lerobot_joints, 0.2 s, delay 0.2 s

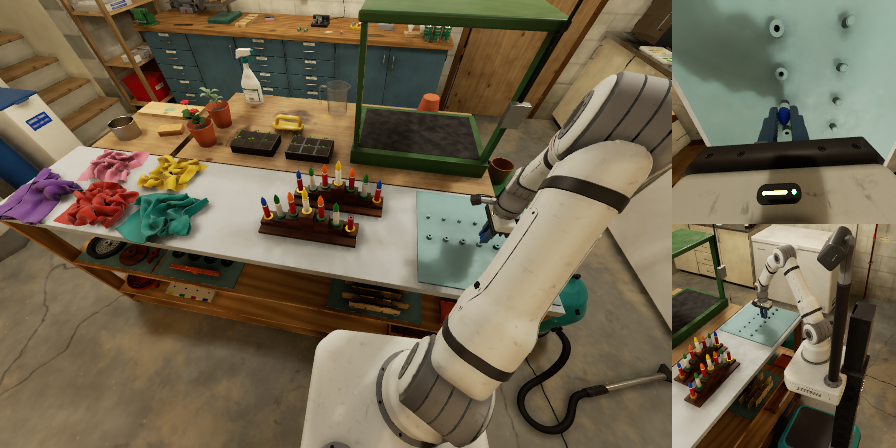R joints 30 36 107 0 37 -116, 511 -258 59, 0 0 -100, 100 -7 0, 16. Torso joints 562. Base. Camera -2 158 707, 62 7 -79, 11 -99 0
{"j1.pos": 29.8, "j2.pos": 36.0, "j3.pos": 106.8, "j4.pos": 0.3, "j5.pos": 37.2, "j6.pos": -115.9, "grip.pos": 15, "t1.pos": 562.2, "forward.pos": 0.0, "left.pos": 0.0, "turn_left.pos": 0.0}

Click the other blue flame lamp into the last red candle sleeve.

{"j1.pos": 20.4, "j2.pos": 28.4, "j3.pos": 113.9, "j4.pos": 0.3, "j5.pos": 37.9, "j6.pos": -106.4, "grip.pos": 0, "t1.pos": 562.2, "forward.pos": 0.1, "left.pos": 0.0, "turn_left.pos": 0.0}
